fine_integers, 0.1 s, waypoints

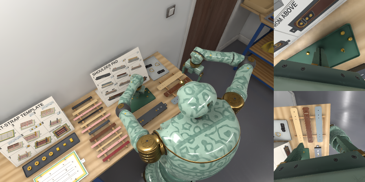R 394 -284 245, 0 0 -100, -94 -34 0, 110. L 553 50 23, 0 1 -100, -62 -78 -1, 2. Base. Camera -149 390 1277, 50 -24 -84, -47 -88 -3
39391,-28371,24479,-25678,18026,-20,11000,55328,5006,2251,-29612,10316,22,247,0,0,0

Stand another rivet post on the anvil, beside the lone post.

39338,-28360,24507,-25675,18031,-26,11000,55275,4984,2225,-29652,10233,-29,0,21,-8,2
